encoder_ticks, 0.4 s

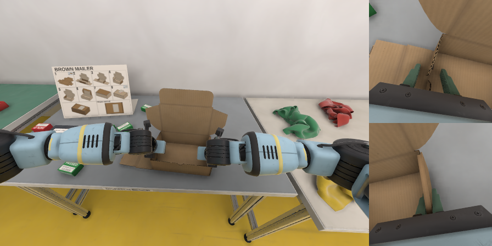R joints 100 31 -95 111 40 -83 93, 527 -110 25, 52 -5 -85, -11 -99 0, 9. L joints 107 34 -102 107 45 -67 79, 566 125 28, 53 -6 -84, -12 -99 0, 50. Torso joints 406. Base. Head 0 42. Camera 197 0 518, 74 0 -67, 0 -100 0
3191,2397,965,3315,2507,1103,3105,9,3270,2440,888,3263,2555,1291,2943,50,406,0,0,2048,2047,2525

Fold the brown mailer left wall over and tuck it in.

3185,2399,959,3313,2494,1112,3106,0,3356,2485,928,3262,2785,1244,2847,50,407,0,0,2048,2047,2524
